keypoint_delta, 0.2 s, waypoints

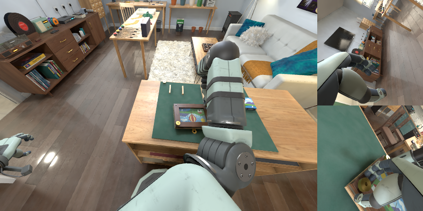R 310 543 429, 1 100 0, 19 0 -98, 39, tips 12 14 105, 20 65 105, 6 65 105, -8 34 55. L -534 445 134, -31 91 28, 27 37 -89, 39, tips 12 -13 105, 20 -65 105, 5 -65 105, -8 -34 55. Base. Head -34 52. Camera 601, 0 79 61, 100 0 0

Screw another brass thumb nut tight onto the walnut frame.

R501484500456500476540500524t500500500i500500500m500500500r500500500 L500500500501502496499498504t500501500i500500500m500500500r500500500 B500500500
